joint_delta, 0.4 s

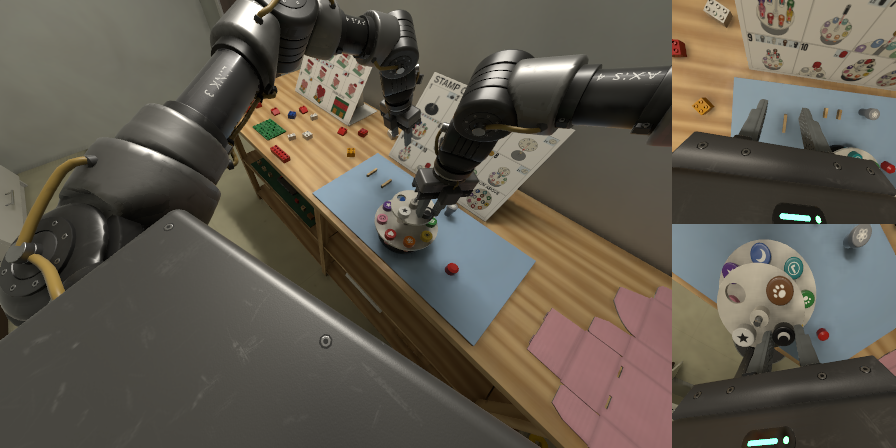R joints 112 -7 -114 86 -64 23 -34, 507 27 164, 0 0 -100, 61 -79 0, 29. L joints 107 17 -126 66 -48 16 -56, 736 196 170, 35 -14 -93, -38 -92 0, 45. Torso joints 673. Camera 110 38 596, 47 30 -83, 54 -84 0

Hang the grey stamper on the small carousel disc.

R496499498498501498499515 L500500500499500500500500
